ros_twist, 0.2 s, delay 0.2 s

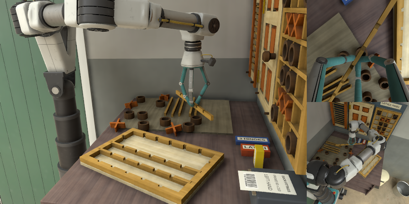R 594 -144 117, 0 3 -100, -92 -39 -2, 5, tips 0 -13 199, 5 4 198, -6 4 198. Base. Camera 599 -1120 458, -15 93 -32, 99 14 -4

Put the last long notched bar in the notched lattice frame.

twist: {linear: {x: -0.089, y: -0.210, z: -0.001}, angular: {x: 0.09, y: 0.00, z: 0.74}}
gripper: {position: 0.000}
thumb: {thumb_x: 0.000, thumb_y: 0.000, thumb_z: 0.000}
index: {index_x: 0.000, index_y: 0.000, index_z: 0.000}
middle: {middle_x: 0.000, middle_y: 0.000, middle_z: 0.000}
cmd_vel: {linear: {x: 0.000, y: 0.000}, angular: {z: 0.00}}
